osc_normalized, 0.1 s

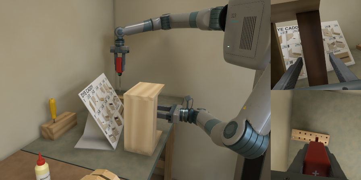R 548 -681 244, 1 0 -100, -84 54 -1, 42. L 477 -163 135, 85 -53 0, -53 -85 0, 76. Base. Camera 733 763 538, -19 -93 -30, -98 20 0

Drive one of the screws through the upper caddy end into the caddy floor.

[0.000, 0.000, 0.000, 0.000, 0.000, 0.000, 0.51, 0.002, -0.001, 0.000, 0.000, 0.000, 0.000, -0.18, 0.000, 0.000, 0.000]
